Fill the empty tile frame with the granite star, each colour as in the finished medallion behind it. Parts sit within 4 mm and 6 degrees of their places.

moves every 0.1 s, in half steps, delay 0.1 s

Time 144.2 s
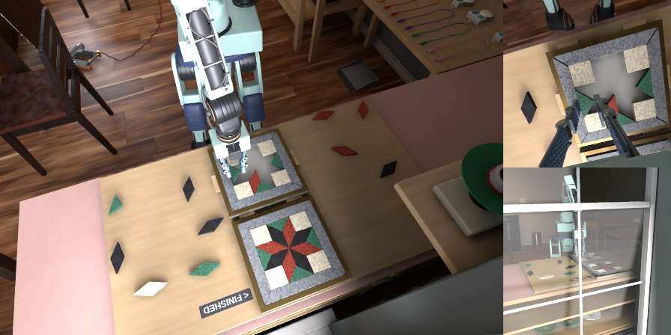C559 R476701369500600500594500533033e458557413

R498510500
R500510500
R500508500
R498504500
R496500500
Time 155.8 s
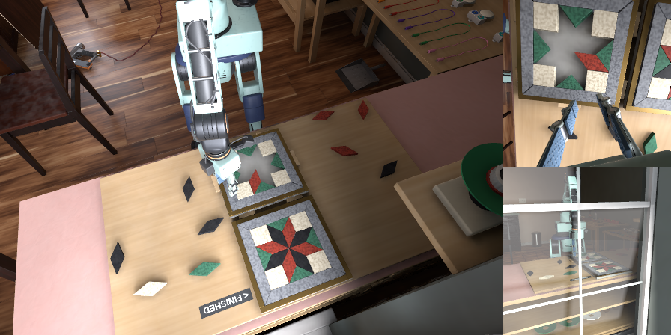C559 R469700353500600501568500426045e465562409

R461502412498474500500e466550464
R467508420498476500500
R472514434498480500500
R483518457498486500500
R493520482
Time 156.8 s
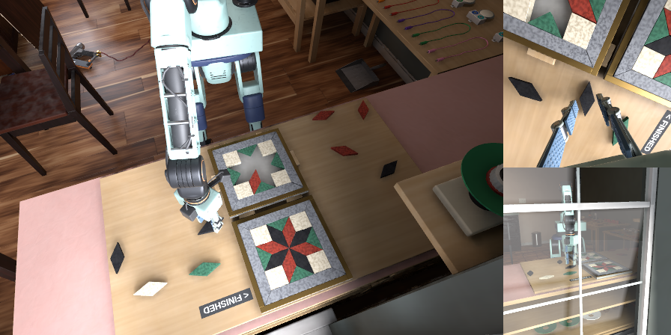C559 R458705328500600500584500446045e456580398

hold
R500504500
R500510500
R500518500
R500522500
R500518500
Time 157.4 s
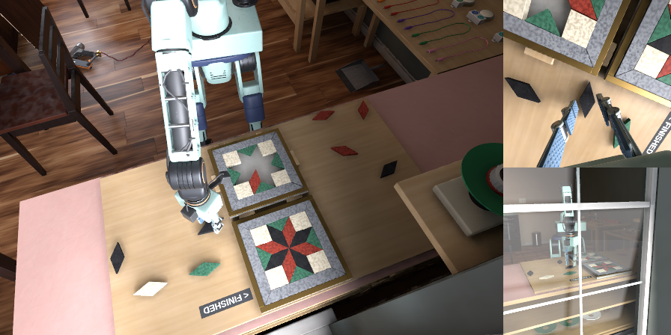C559 R458707328500600500584500446045e456581397

R500510500
hold
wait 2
R500500500500500500480
hold
hold
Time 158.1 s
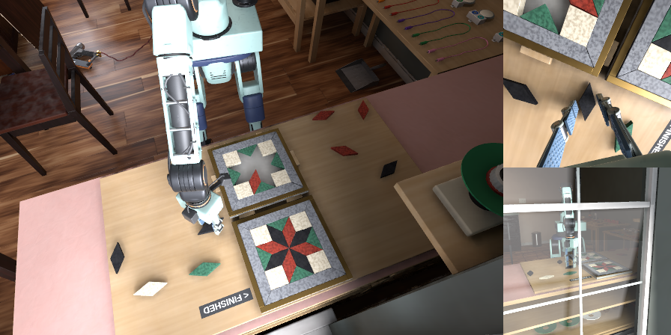C559 R458709328500600500584500446045e456583396

hold
hold
hold
R500490500
R500476500
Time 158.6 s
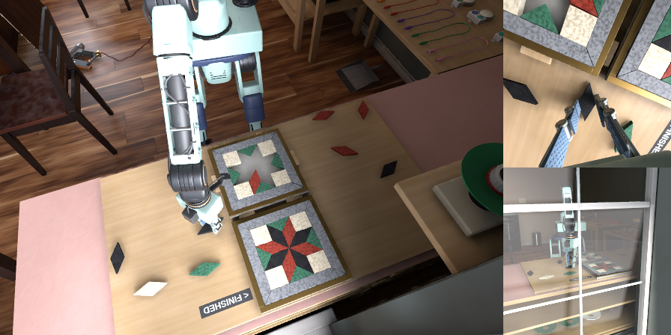C559 R458709328500600500584500446033e456583396

R506460508500498500500
R517452525500496500500
R531456546500496500500
R544472567502494500500
R551488581502492500500
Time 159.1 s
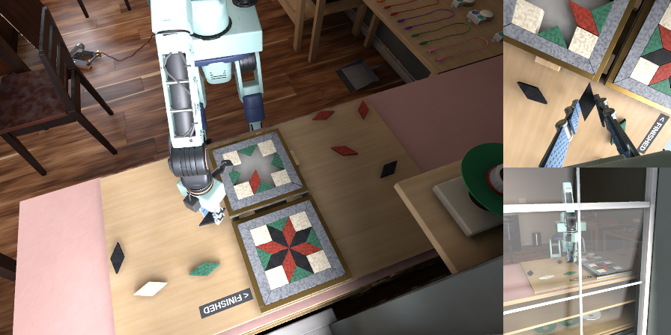C559 R462699334500600499585500448033e458572401

R553496585502494500500
R553500585502494500500
R555502585502494498500
R550504577502494498500
R540508564502494500500
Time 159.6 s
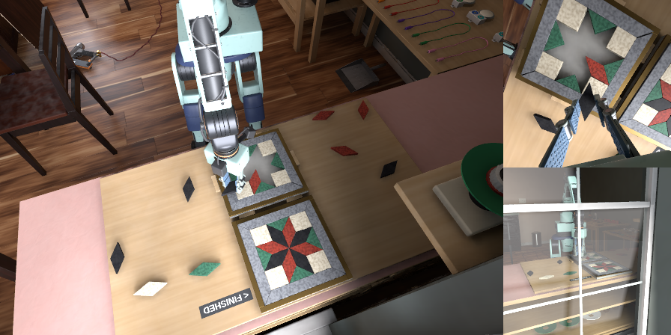C559 R477698357500600500589500454033e466559411

R527514544
R515516521500498500500
R506514506
hold
hold
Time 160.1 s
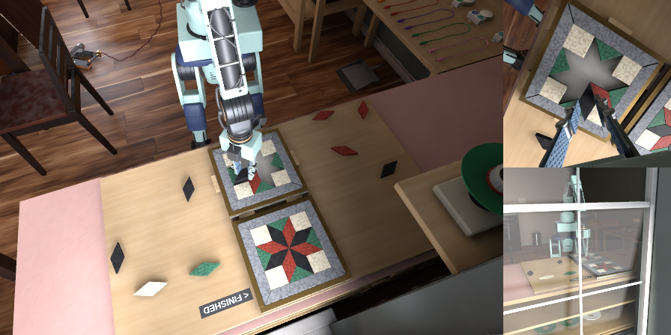C559 R484701367500600500590500457033e471557414

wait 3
R500500500
R500502500
R500506500
R500510500
R500510500
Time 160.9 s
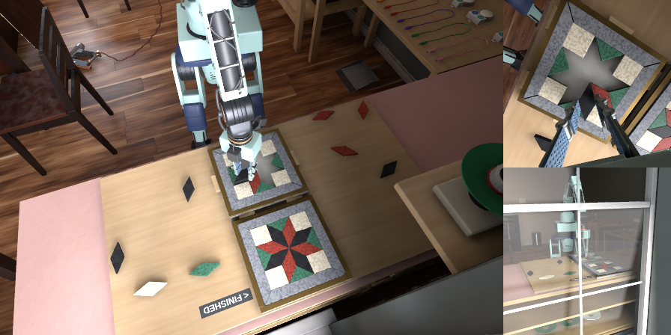C559 R484702367500600500590500457033e471558413

R500510500
R498508500
R496504500
hold
R498500500
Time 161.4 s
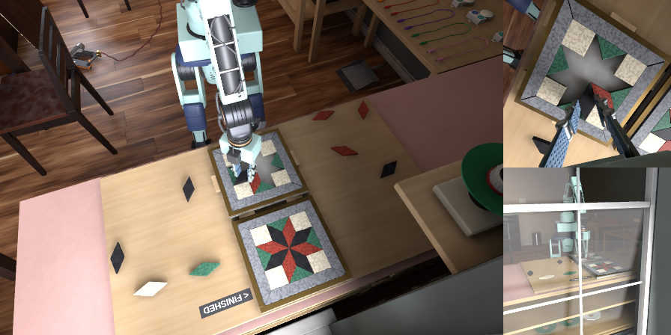C559 R483704367500600500590500457033e471559412

hold
hold
R500500500500500500511
hold
hold
hold
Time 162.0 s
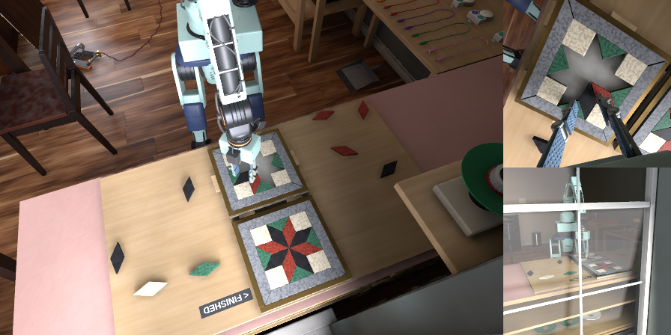C559 R483704367500600500590500457044e471559412

R496494500
R492482498
R476476497500498500500
R454482493
R435490488500496500500
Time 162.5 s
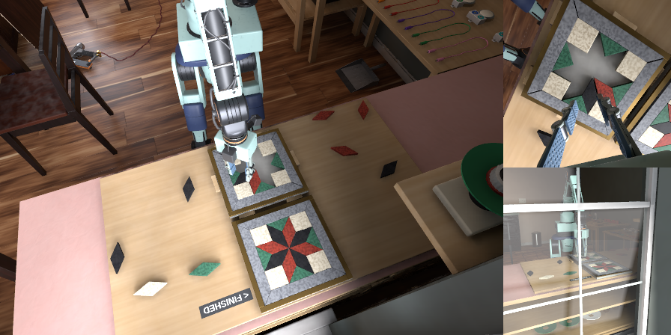C559 R479701366500600500591500458044e469557414

R421496485
R411498485500496500500
R411500485500494500500e438506494
R413500485500494500500e438508494
R411502483500496500500e442510495
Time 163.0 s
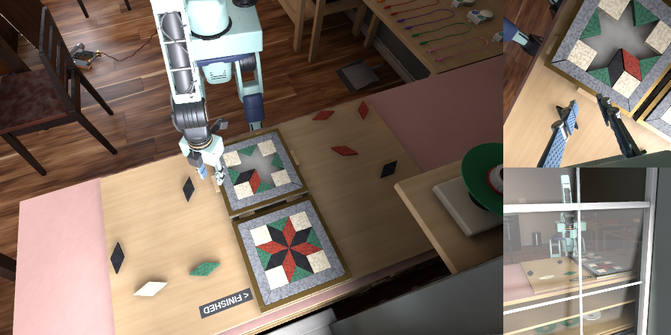C559 R456700362500600500592500462044e454557413

R421508485500496500500e452514493
R437516488500496502500e462518492
R456520493e475518490
R480518497500498500500e490514491
R496512500e500508494
